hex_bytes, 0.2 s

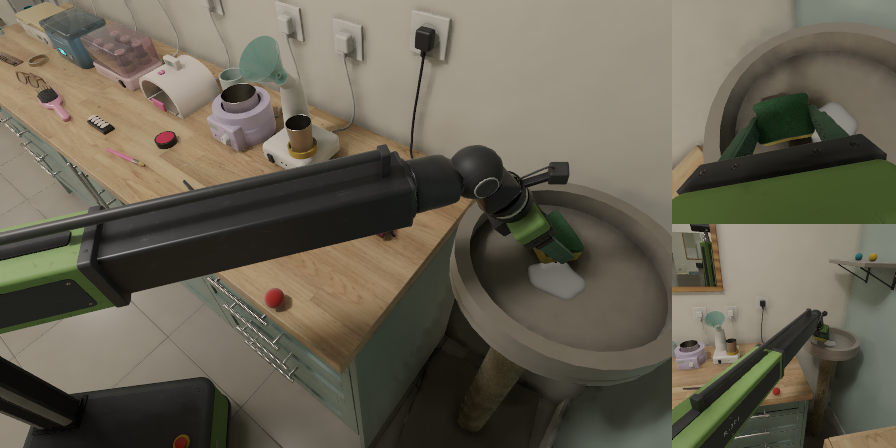R 327 585 440, 66 74 12, 17 0 -99, 79. Camera 1538, -6 76 64, 100 8 0

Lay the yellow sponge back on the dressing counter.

80792A7F98008008004AB
